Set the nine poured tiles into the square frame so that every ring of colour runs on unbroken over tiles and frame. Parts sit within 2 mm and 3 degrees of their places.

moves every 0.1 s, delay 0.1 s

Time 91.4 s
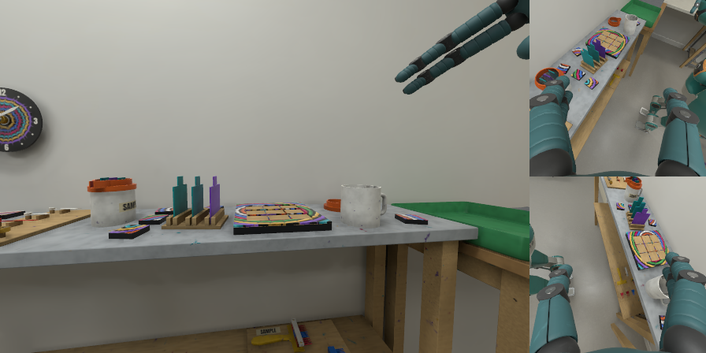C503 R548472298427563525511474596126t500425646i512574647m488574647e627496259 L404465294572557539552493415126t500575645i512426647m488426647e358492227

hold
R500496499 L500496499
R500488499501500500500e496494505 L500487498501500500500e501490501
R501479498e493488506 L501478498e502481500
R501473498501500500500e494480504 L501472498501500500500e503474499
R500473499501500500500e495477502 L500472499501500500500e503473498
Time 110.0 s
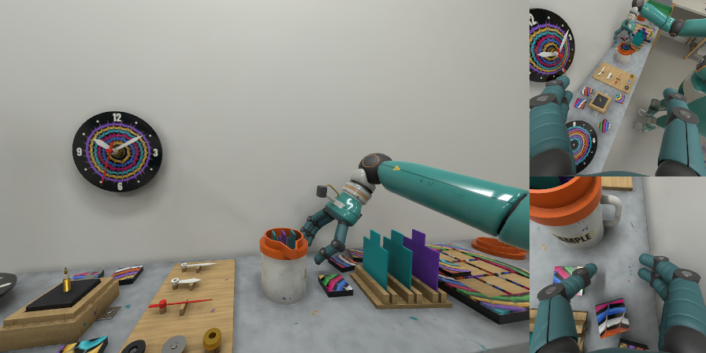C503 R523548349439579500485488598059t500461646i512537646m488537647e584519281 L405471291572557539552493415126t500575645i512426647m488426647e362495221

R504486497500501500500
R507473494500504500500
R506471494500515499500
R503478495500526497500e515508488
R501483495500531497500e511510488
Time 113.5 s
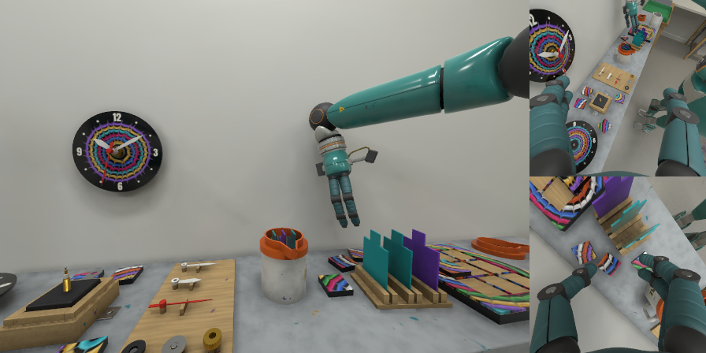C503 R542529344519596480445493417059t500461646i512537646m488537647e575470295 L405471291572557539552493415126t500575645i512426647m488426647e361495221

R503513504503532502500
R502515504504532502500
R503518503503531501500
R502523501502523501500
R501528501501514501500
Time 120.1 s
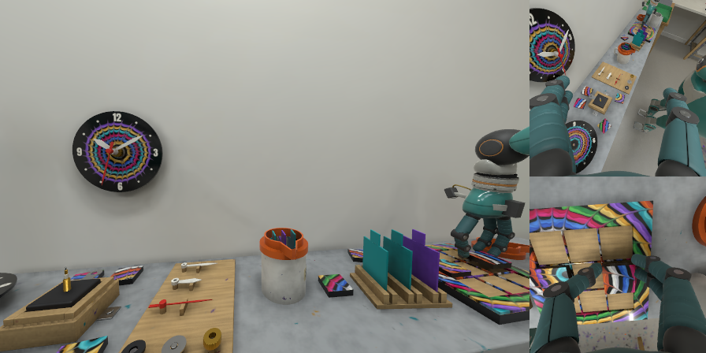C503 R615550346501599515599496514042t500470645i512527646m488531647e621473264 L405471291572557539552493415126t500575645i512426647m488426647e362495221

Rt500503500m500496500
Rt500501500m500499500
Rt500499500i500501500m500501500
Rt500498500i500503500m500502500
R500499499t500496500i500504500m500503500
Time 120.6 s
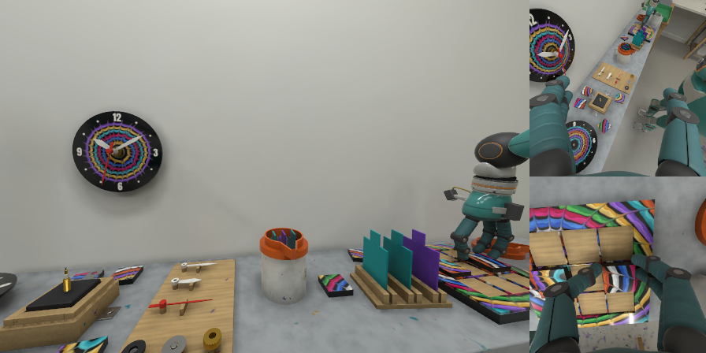C503 R615551346501599515599496514043t500469646i512527646m488532647e621474264 L405471291572557539552493415126t500575645i512426647m488426647e362495221

Rt500495500i500505500m500504500
Ri500506500m500502500
Ri500505500
hold
hold
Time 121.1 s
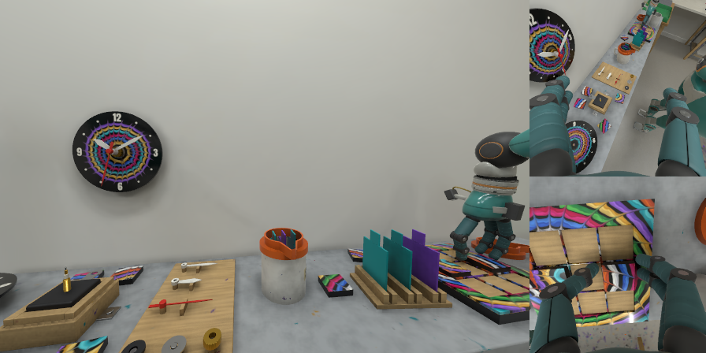C503 R615551346502599515599496514053t500464646i512534647m488536647e621474264 L405471291572557539552493415126t500575645i512426647m488426647e362495221

hold
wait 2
R500493500
R501487501501500500500
R506486503508500502500
R512489506516499504500
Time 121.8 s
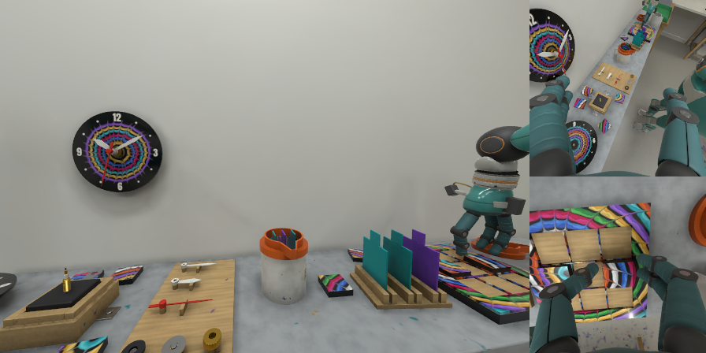C503 R616547346501598518599496514054t500464646i512535646m488536647e621473264 L405471291572557539551493415126t500575645i512426647m488426647e362495221

R515496507519499504500
R514502507518499504500
R511505506515500504500
R508507504511500503500
R504510502
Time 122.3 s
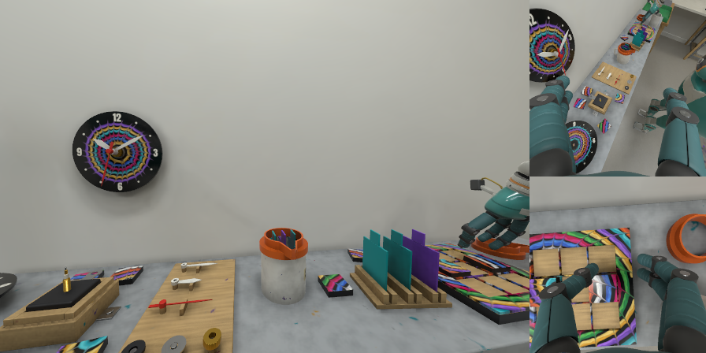C503 R622547350494588547599500514054t500464646i512535646m488536647e628470253 L405471291572557539551493415126t500575645i512426647m488426647e362496221

R501512501
R500510501
R500506500
R500503498
R500501497
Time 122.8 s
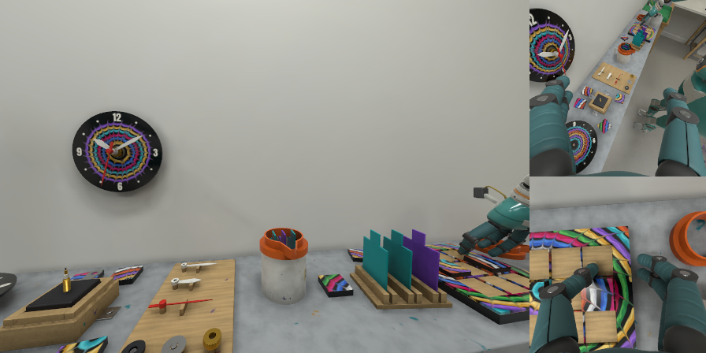C503 R623551351493587549599500514054t500464646i512535646m488536647e628472252 L405471291572557539551493415126t500575645i512426647m488426647e362495221

R501500497
R501500497
hold
hold
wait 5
R499494500t500498500i500502500m500502499
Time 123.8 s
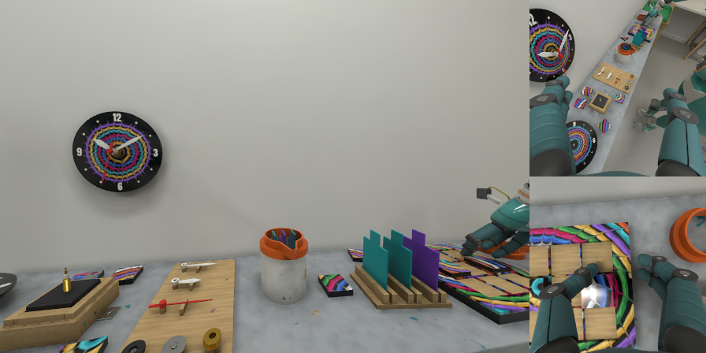C503 R623551349493587549599500514054t500464646i512535646m488536647e628471251 L405471291572557539552493415126t500575645i512426647m488426647e361495221

R499485499501499500500
R496472497500494500500
R491463495499488499500
R481459490499483499500
R470460486499479499500
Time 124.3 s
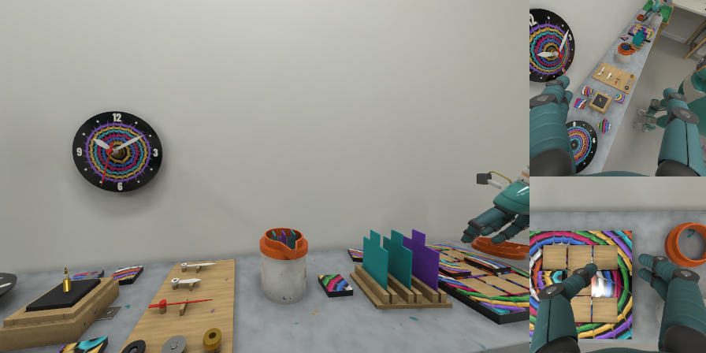C503 R621540348489587548597499523057t500462646i512537646m488537646e629467248 L405471291572557539551493415126t500575645i512426647m488426647e361495221

R463466484498478499500
R458472483498477498500
R455480483499477498500
R453484485499477499500
R451489486499476499500e496498508
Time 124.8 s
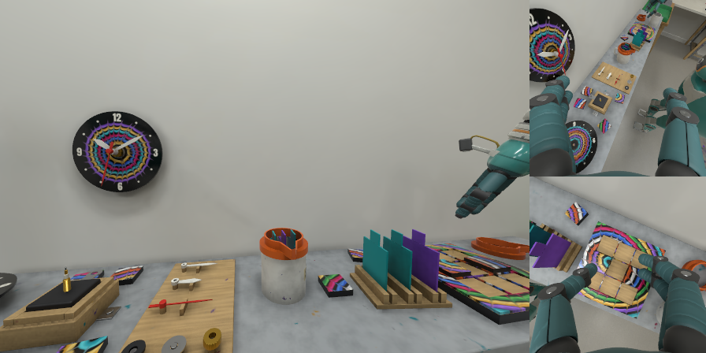C503 R600523339474589538579497561058t500462646i512537646m488537646e630460244 L405471291572557539551493415126t500575645i512426647m488426647e362495221

R451493487499475498500
R450496488500475498500
R449502489499475498500
R449502492500476498500
R449505493500476498500
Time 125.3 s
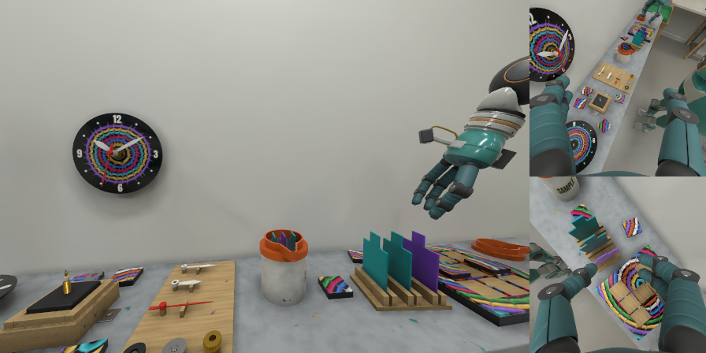C503 R572520332463590522542496590058t500462646i512537646m488537646e627463251 L405472291572557539552493415126t500575645i512426647m488426647e362496221

R449510494500476498500
R450514496501476498500e480514533
R451518497501476498500e477515533
R452523498501477498500e473519534
R455528500501478499500e471521531
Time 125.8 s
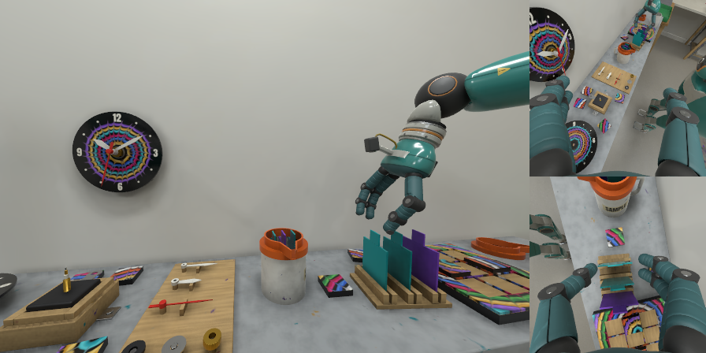C503 R544526328460592505497494600058t500462646i512537646m488537646e617470269 L405471291572557539552493415126t500575645i512426647m488426647e362496221

R460535501501479499500e470523529
R470536502501482499500
R481535502501485499500
R490528501501489500500
R496521500501493500500
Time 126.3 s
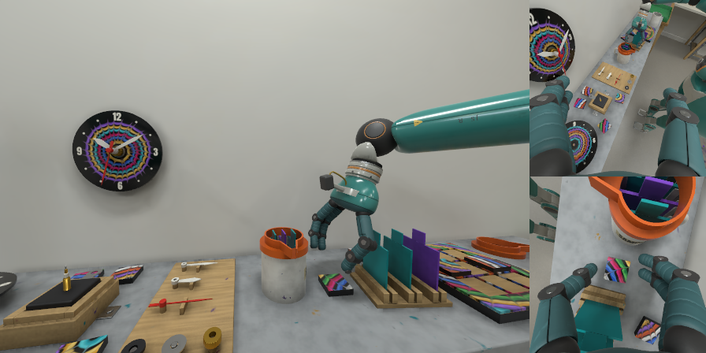C503 R525543328463592492461492592058t500462646i512537646m488537646e602482283 L405471291572557539552493415126t500575645i512426647m488426647e362495221

R499512500
hold
R500500500500500500500
hold
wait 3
R500508500501499500500
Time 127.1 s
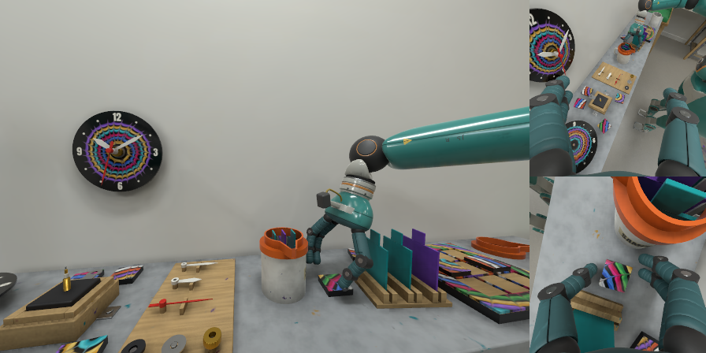C503 R524549328463592490455492589058t500462646i512537646m488537646e600485284 L405471291572557539551493415126t500575645i512426647m488426647e361495221

R500515500501498499500
R500515500
R500510500t500504500i500496500m500496500
R501505500t500512500i500488500m500488500
R501502500t500512500i500488500
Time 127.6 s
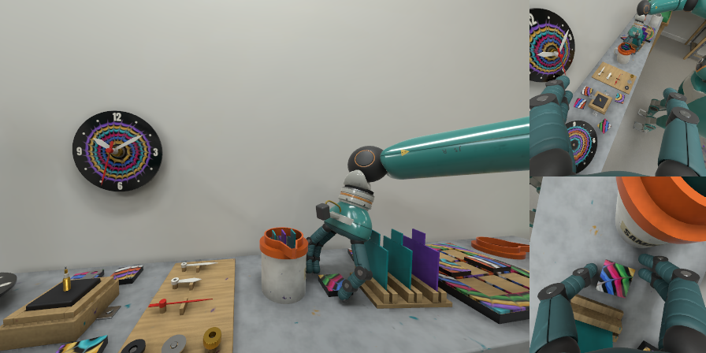C503 R524555328464593490453492588057t500463646i512536646m488537646e600488284 L405471291572557539551493415126t500575645i512426647m488426647e361495221

Rt500507500i500494500m500493500
Rt500502499i500501500m500499500
hold
Rm500498499
R500499501t500504499i500498499m500494499
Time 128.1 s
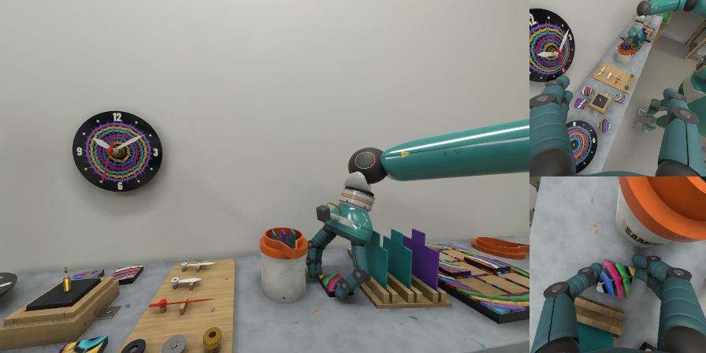C503 R524555328464593490453492588043t500469646i512528647m488532647e600488284 L405471291572557539552493415126t500575645i512426647m488426647e361495221

R500494500
R500485499
R505472496i500499500
R510460492m500495499
R514451490
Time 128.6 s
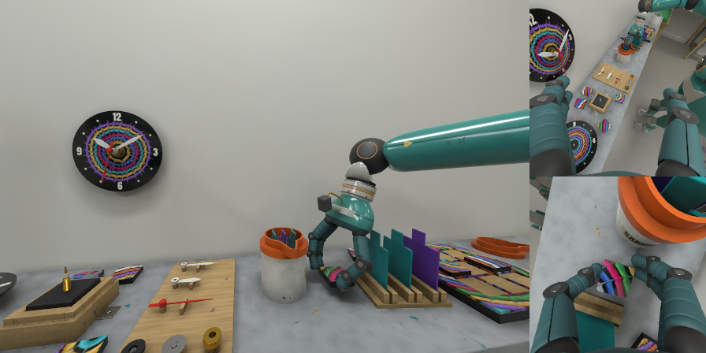C503 R525548327464593490453491588042t500470645i512526646m488531647e601485283 L405471291572557539551493415126t500575645i512426647m488426647e361495221

R516446488e517470487
R517444488499501501500e516470486
R519448490499504501500e516474484
R530467494500514500500
R541487498500523500500
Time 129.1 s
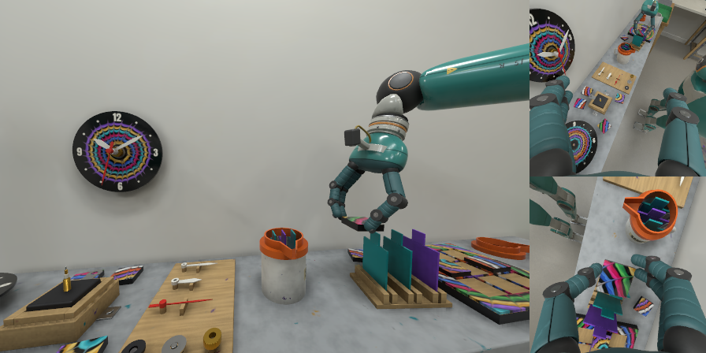C503 R534520322463593491456491589042t500470645i512526646m488531647e610470276 L405471291572557539551493415126t500575645i512426647m488426647e362495221

R543499500500528500500
R538504501500530500500
R534506501501531500500
R531506501501531500500
R529506500500531500500
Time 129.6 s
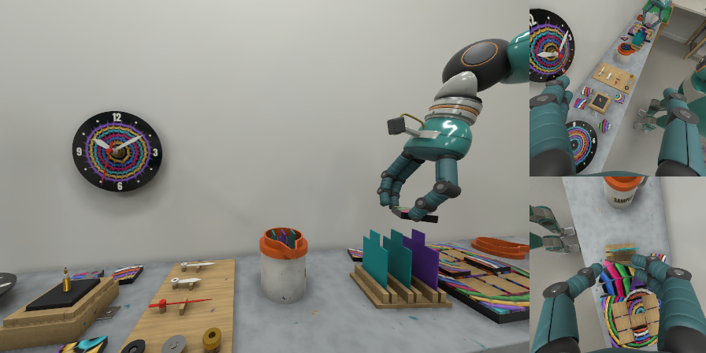C503 R556518322465593511507490599042t500470645i512526646m488531647e624463257 L405471291572557539551493415126t500575645i512426647m488426647e361495221

R529507500500532500500
R527507501501532499500
R525507501501531499500
R525507501500531500500
R525507501500532500500
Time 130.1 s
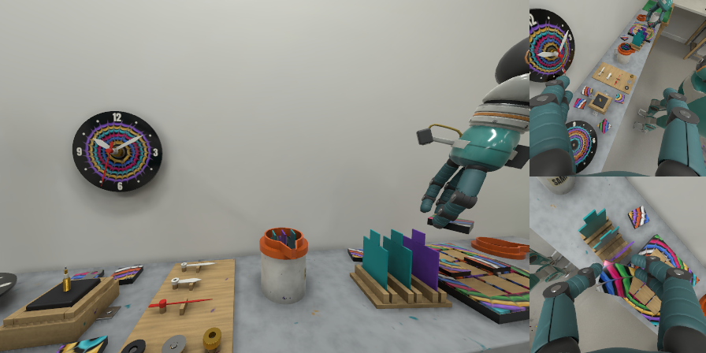C503 R571522323478593530562489578042t500470645i512526646m488531647e629458245 L405471291572557539551493415126t500575645i512426647m488426647e361495221

R524507500501532500500
R524508500500532499500
R524508501500532499500
R524508502500532500500
R524509501500532500500
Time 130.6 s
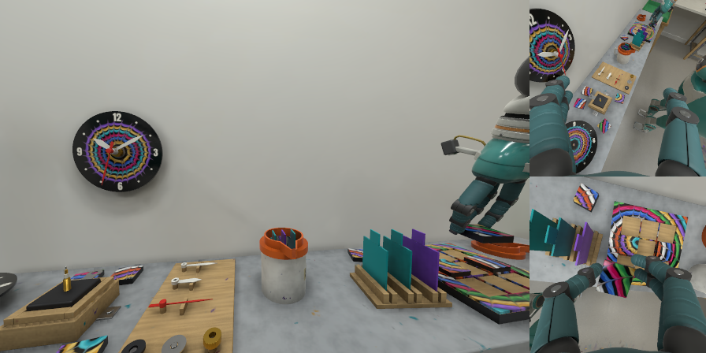C503 R586526323501593537595488528042t500470645i512526646m488531647e630457243 L405471291572557539551493415126t500575645i512426647m488426647e361495221

R524509501500532499500
R525509502500531499500e497504510
R526510502500531500500
R526511503500531500500
R528514502499531500500
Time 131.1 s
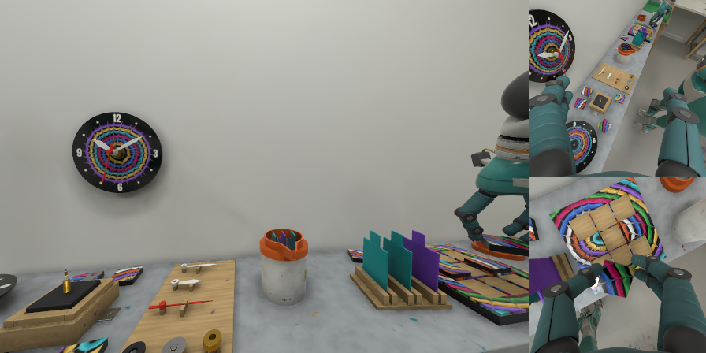C503 R600531324522593530594487469042t500470645i512526646m488531647e629461246 L405471291572557539552493415126t500575645i512426647m488426647e362496221

R531514502500531500500
R531516502500530500500
R530517502500526499500
R526517502499521499500
R519517502500515500500
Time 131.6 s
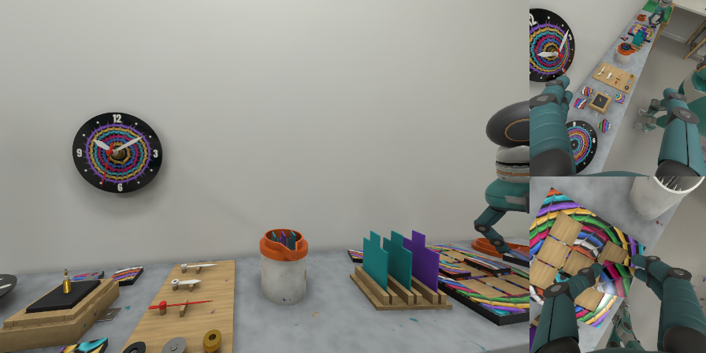C503 R617540325535593512563486424042t500470645i512526646m488531647e627466252 L405471291572557539552493415126t500575645i512426647m488426647e362496221

R512515501500510500500
R506508501500505500500
R502502500
hold
hold
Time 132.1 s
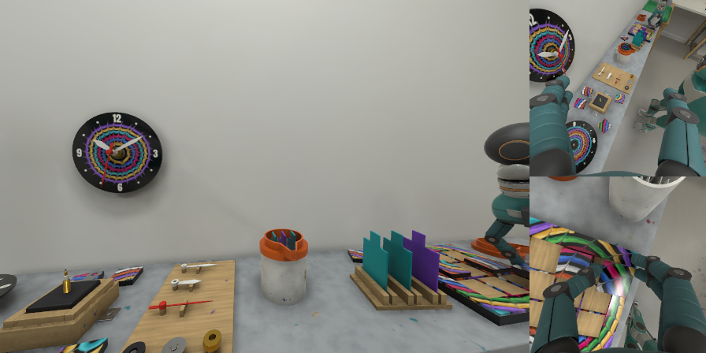C503 R623546325537593505549486414042t500470645i512526646m488531647e626470255 L405471291572557539552493415126t500575645i512426647m488426647e362496221

hold
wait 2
R499507500500501500500
R499513500
R499512500500501501500
R500507501
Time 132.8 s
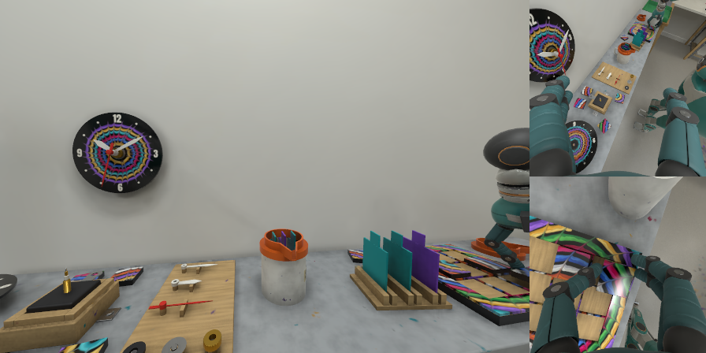C503 R623549325537593505548486414042t500470645i512526646m488531647e626471255 L405471291572557539552493415126t500575645i512426647m488426647e362496221

R500503500
Rt500503500m500496499
Rt500501500m500499500
R499500500t500499500i500501500m500501500
Rt500498500i500503500m500502500
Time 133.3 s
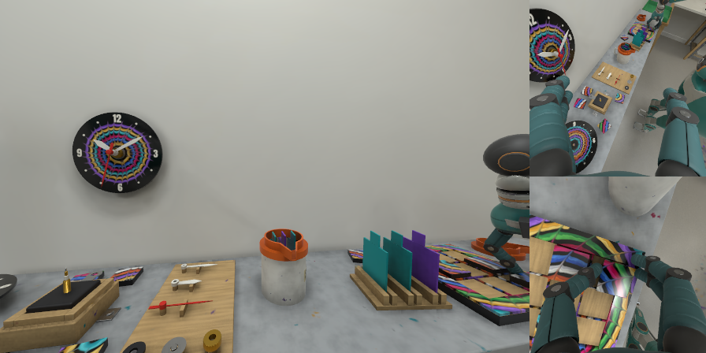C503 R623551325536593505548486413042t500469646i512526646m488532647e626472256 L405471291572557539552493415126t500575645i512426647m488426647e362496221

Rt500496500i500504500m500503500
Rt500495500i500505500m500504500
Ri500506500m500502500
hold
R500499500502500500500i500504501
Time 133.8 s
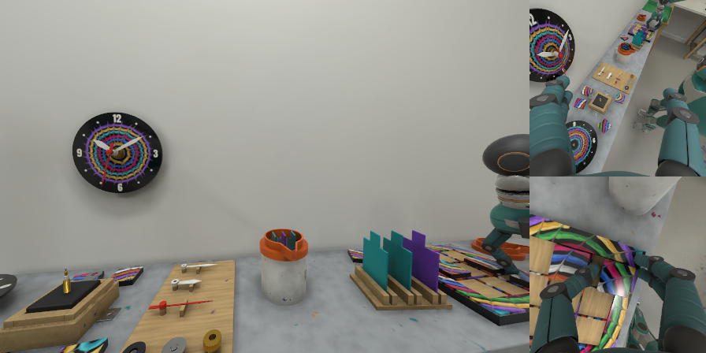C503 R622551325536593505548486413052t500465646i512531646m488535647e626472256 L405471291572557539552493415126t500575645i512426647m488426647e362496221

R497498498511500501500
R494497497518500502500
R493497501512500502500
R494498508
R495500511
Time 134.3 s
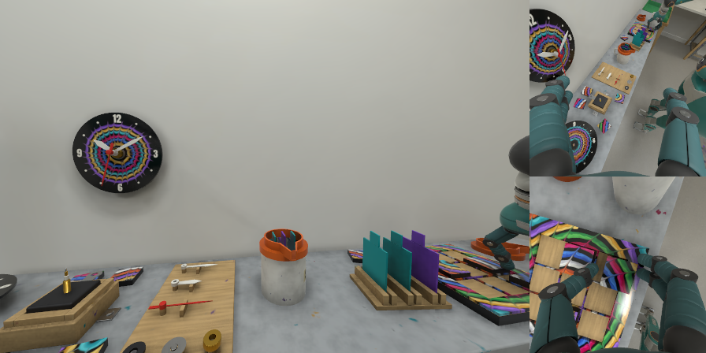C503 R620550325534592521548503412054t500464646i512536647m488535647e629468250 L405471291572557539551493415126t500575645i512426647m488426647e362496221

R497500510
R498500507e497499506
Re498498504
R500500501
hold
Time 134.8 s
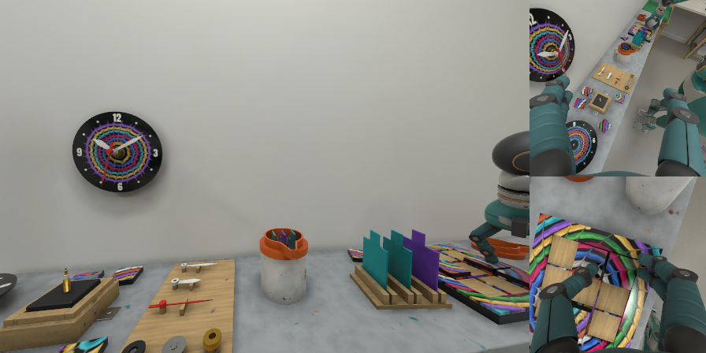C503 R619549330534592521548503412054t500464646i512536647m488535647e627469253 L405471291572557539552493415126t500575645i512426647m488426647e362495221

hold
R500500500
hold
hold
R500493500t500499500i500501500m500501500
R497487498
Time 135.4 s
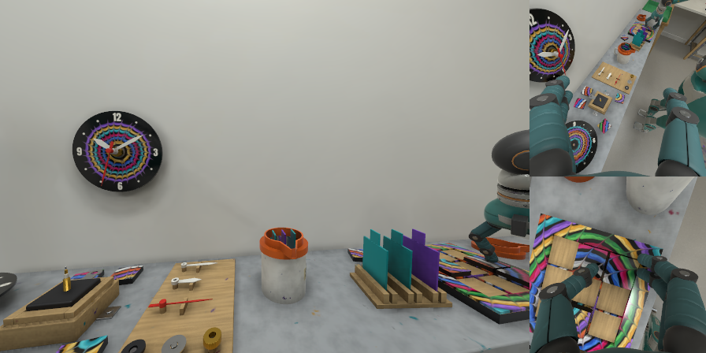C503 R619549330534592521548503412054t500464646i512536647m488535647e627469253 L405471291572557539551493415126t500575645i512426647m488426647e361495221

R485484489500504501500
R471484480500508502500t500499500
R459484474499511503500
R453484470498513503500
R451486470498514503500
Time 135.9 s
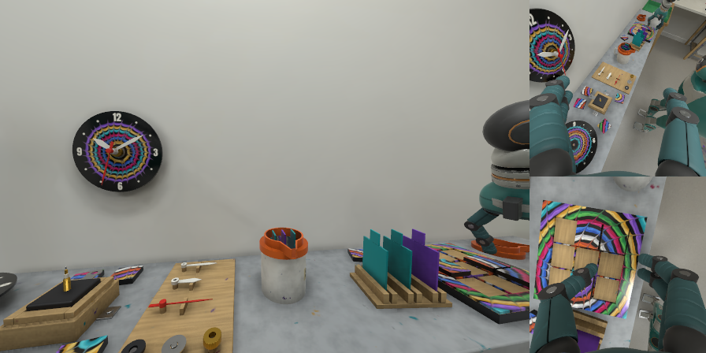C503 R604540320533593516536504407056t500463646i512536647m488536647e628465252 L405471291572557539551493415126t500575645i512426647m488426647e361495221

R449488472498515503500
R447489473498516504500
R446490474499516504500e485504525
R446492476499516504500
R445493477499516505500
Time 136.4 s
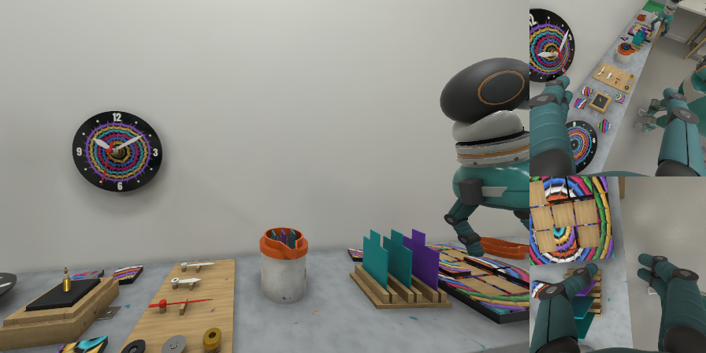C503 R576533305531595506508503400056t500462646i512536647m488536647e622467261 L405471291572557539551493415126t500575645i512426647m488426647e361495221

R444495479499517505500
R444496481500517504500
R444498483500517504500e465502533
R442499485500518505500e462497531
R442499487501518505500e459502528
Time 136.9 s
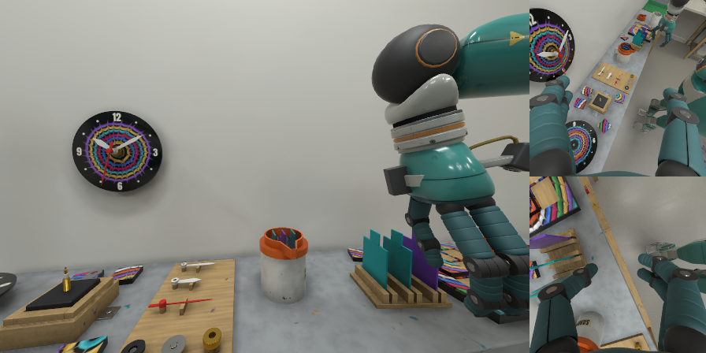C503 R545531293524597497476502403056t500462646i512536647m488536647e607471279 L405471291572557539552493415126t500575645i512426647m488426647e361495221

R443501489501518504500e457507526
R442503491501518504500e455508524
R442504493502517505500
R442504495502517505500
R442505496502517504500
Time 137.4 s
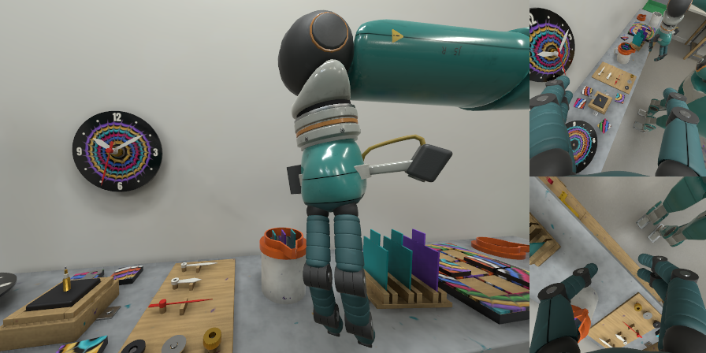C503 R513532288514599493445502416056t500462646i512536647m488536647e582474293 L405471291572557539551493415126t500575645i512426647m488426647e362495221

R442507498502517504500
R442508501503517504500
R443510503503516503500
R442511505503516503500
R443513506503515503500
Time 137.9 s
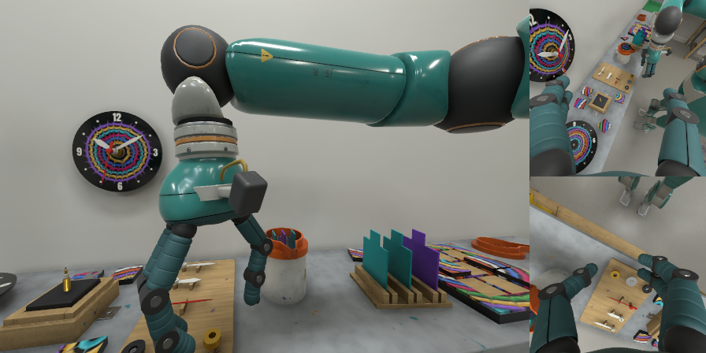C503 R480536288507600493421501438056t500462646i512536647m488536647e554478298 L405471291572557539552493415126t500575645i512426647m488426647e361495221

R444514508504515503500
R445515510504515503500
R445516512503514503500
R452516511503511502500e455511481
R461515510503509502500
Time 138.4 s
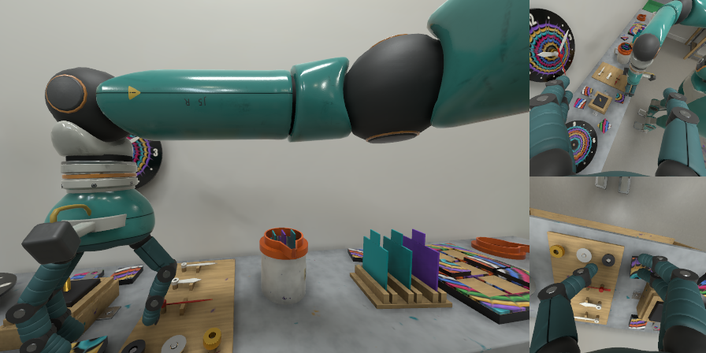C503 R449545293502600497407501462056t500462646i512536647m488536647e526482292 L405471291572557539552493415126t500575645i512426647m488426647e361495221

R471513508502507502500
R480509507502504501500
R490504504502502501500
R497501502
hold
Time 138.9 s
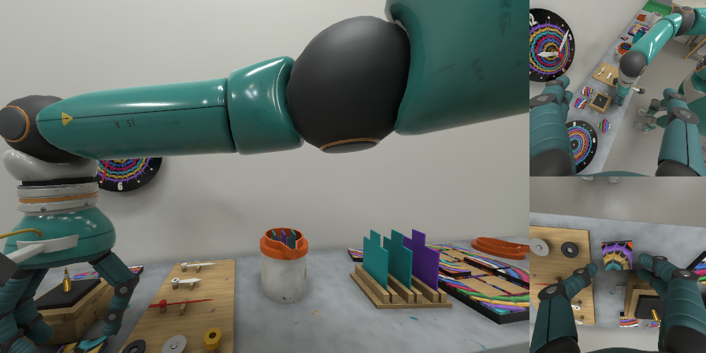C503 R437550296500600500404501472056t500462646i512536647m488536647e511485284 L405471291572557539552493415126t500575645i512426647m488426647e362495221

hold
hold
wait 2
R501508499499499500500
R501516499499498500500
R500515499
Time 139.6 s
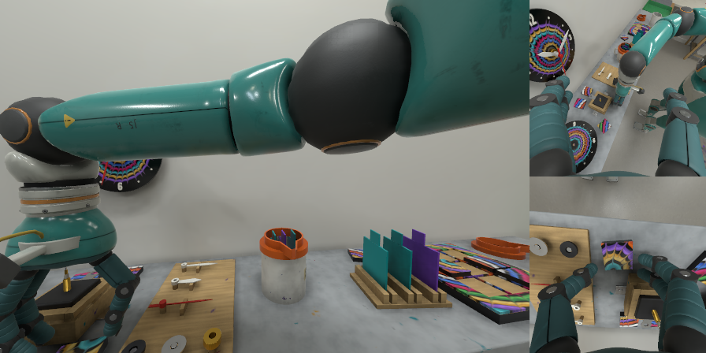C503 R437551296500600500404500471056t500462646i512536647m488536647e511486284 L405471291572557539551493415126t500575645i512426647m488426647e361495221

R500509500t500504500i500496500m500496500
R500505500t500512500i500488500m500488500
Rt500512500i500488500m500488500
Rt500502499i500498499m500498499
Rt500502499i500499499m500499499
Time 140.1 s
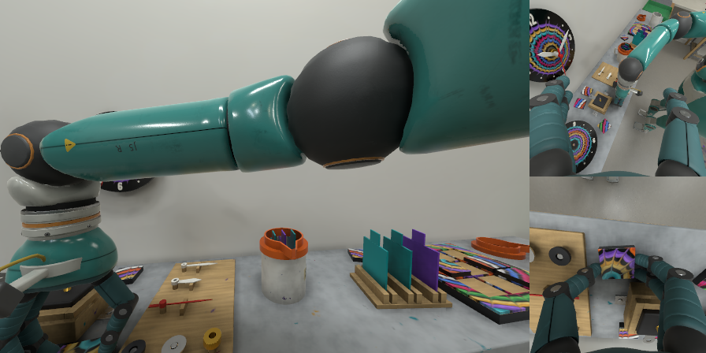C503 R437556296500600500405500470044t500469646i512530647m488530647e511489283 L405471291572557539551493415126t500575645i512426647m488426647e361495221

hold
Rt500505499i500497499m500497499
R500499500
R500493500
R501485500
R507474499500497500500
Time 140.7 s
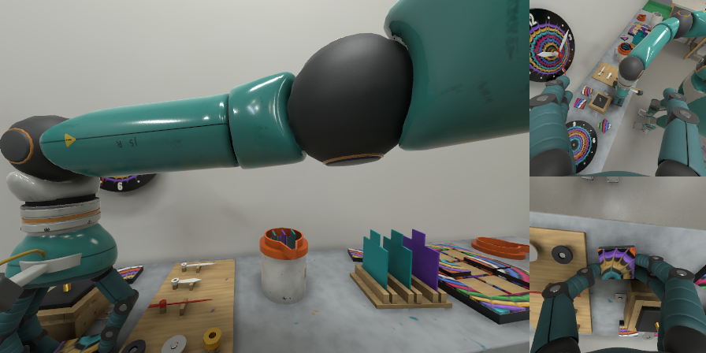C503 R437554296500600500405500470045t500468645i512530646m488530646e511488284 L405471291572557539551493415126t500575645i512426647m488426647e362495221

R515465497499493500500
R529461497499491500500
R542463496500490500500
R549470497500489499500
R553474499499488499500
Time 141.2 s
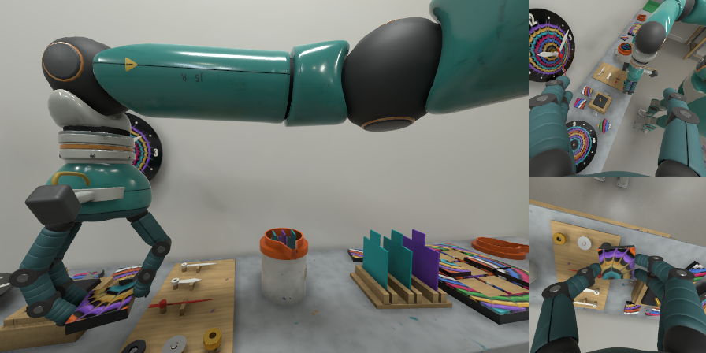C503 R452535294499600500410500456045t500468645i512530646m488530646e525479292 L405471291572557539551493415126t500575645i512426647m488426647e362495221

R556479501499488499500
R557483502499487499500
R558486503499487499500
R558487505499487499500
R558489507499487499500
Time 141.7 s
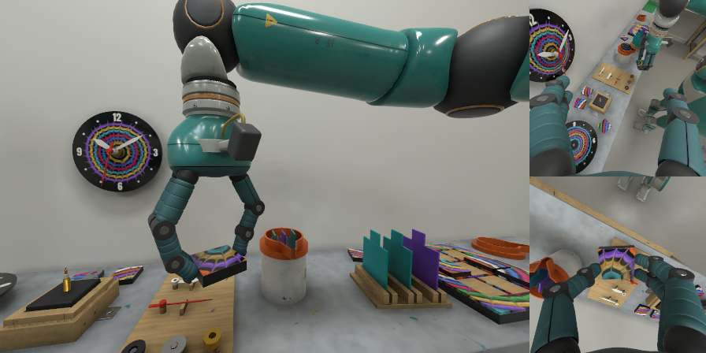C503 R483524295500600500423500436045t500468645i512530646m488530646e555474298 L405471291572557539551493415126t500575645i512426647m488426647e361496221

R558491508500486499500
R558493510500486500500
R558495511499486500500
R558496512499486499500
R557497514500486499500
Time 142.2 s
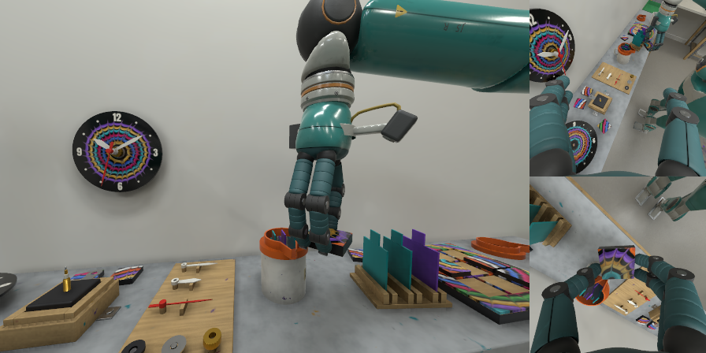C503 R515520301499600500443499418045t500468645i512530646m488530646e586472291 L405471291572557539551493415126t500575645i512426647m488426647e361496221

R556499516500486499500
R556500517500486499500
R556502518500486499500
R555504519500486500500
R555505521500486500500
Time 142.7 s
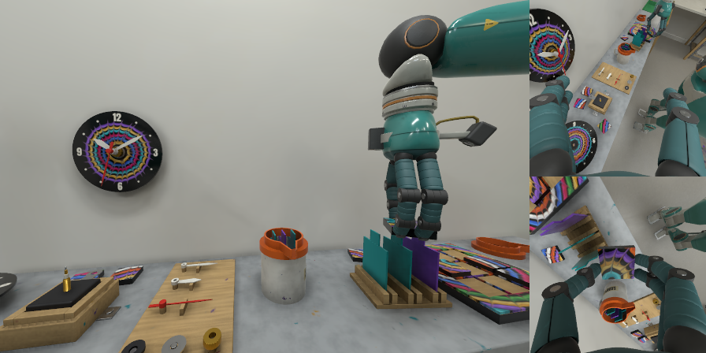C503 R547520310500600500466500406045t500468645i512530646m488530646e610470276 L405471291572557539551493415126t500575645i512426647m488426647e361495221

R555506523500486499500
R553509523500487499500
R552511524501487499500
R552514526501487500500
R551517527500487500500
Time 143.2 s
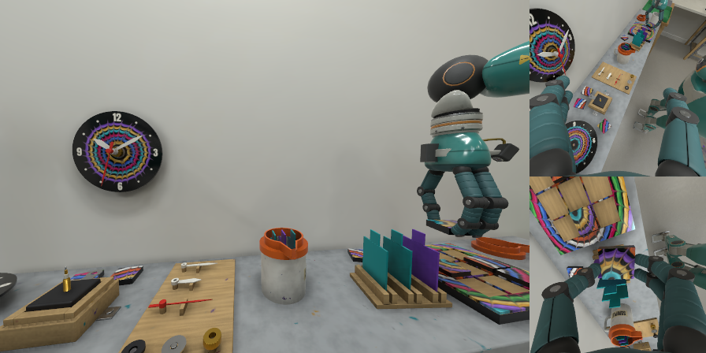C503 R576525323500600500491500400045t500468645i512530646m488530646e621469264 L405471291572557539552493415126t500575645i512426647m488426647e362495221

R548522527500488499500
R543526527501489499500
R533530522501490499500
R524530517500492499500
R514527511500494499500
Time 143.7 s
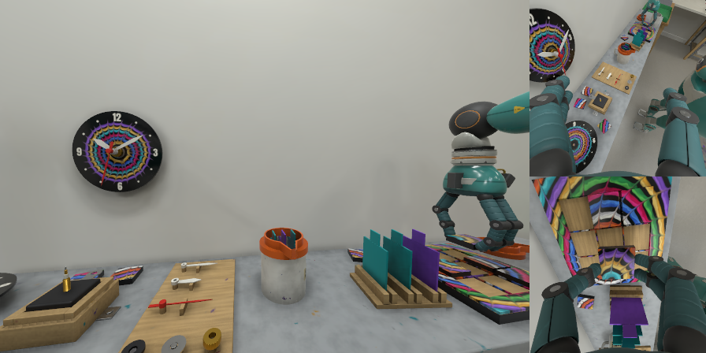C503 R600539336500600499511499401045t500468645i512530646m488530646e621475264 L405471291572557539552493415126t500575645i512426647m488426647e361495221

R505521506501496500500
R501511502501498500500
hold
R500500500
hold
hold
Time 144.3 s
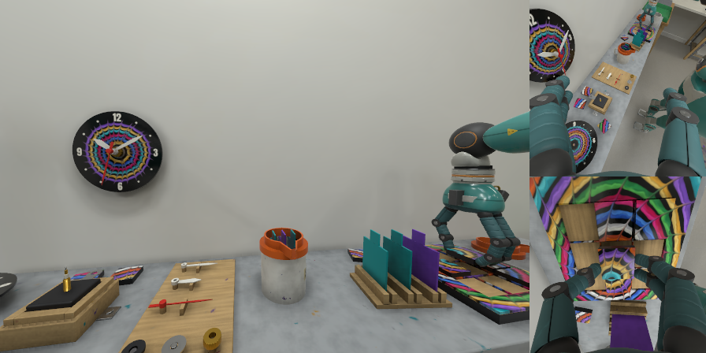C503 R602546339500600500517500401045t500468645i512530646m488530646e620479266 L405471291572557539552493415126t500575645i512426647m488426647e362495221

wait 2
R500507500
R500513501
R500512501
R500507500
R500504500
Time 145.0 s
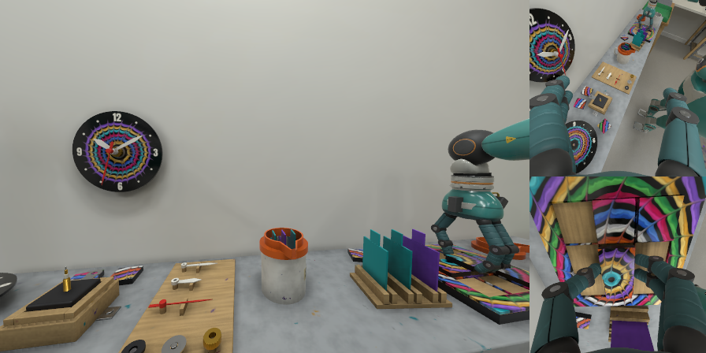C503 R602550339500600500516500401045t500468645i512530646m488530646e619481267 L405471291572557539551493415126t500575645i512426647m488426647e361495221

R500502500t500503499i500498500m500498500
Rt500501500i500499500m500499500
Rt500499500i500501500m500501500
R500499500t500498500i500502500m500502500
Rt500497500i500504500m500504500
